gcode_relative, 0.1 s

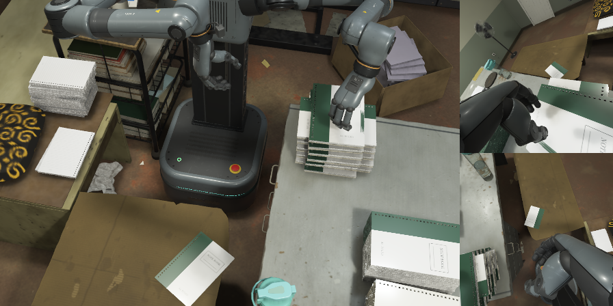R 369 138 1009, -36 65 -66, 56 -42 -72, 40, tips 17 18 124, 26 75 125, 6 75 125, -15 75 121. L 379 456 938, -11 17 -98, -83 52 19, 39, tips 17 -19 124, 26 -74 125, 6 -75 124, -15 -76 121. Camera 1324 327 1976, -58 -11 -80, -20 98 0

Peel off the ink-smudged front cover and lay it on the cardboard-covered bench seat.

T1 G91 G1 X-8.0 Y6.4 Z-7.7 A2.1 B2.1 C-2.6 S40.2
T2 G91 G1 X-0.6 Y-0.6 Z0.0 A0.0 B0.1 C-0.1 S40.0
